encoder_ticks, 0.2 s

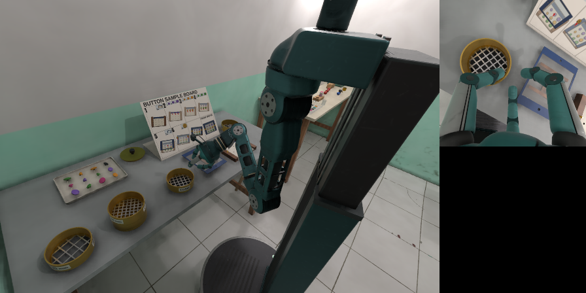R joints 39 -11 140 63 -106 82, 387 -57 93, 61 -1 -79, -19 -97 -14, 35, tips 0 -26 153, 22 13 152, -22 13 152. Torso joints 597. Camera 26 540 666, 32 -76 -57, -89 -44 8
2495,1926,3636,2760,844,2981,35,0,-26,153,22,13,152,-22,13,152,597

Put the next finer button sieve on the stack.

2482,1913,3590,2741,880,2934,19,0,-18,150,13,8,148,-13,8,148,597
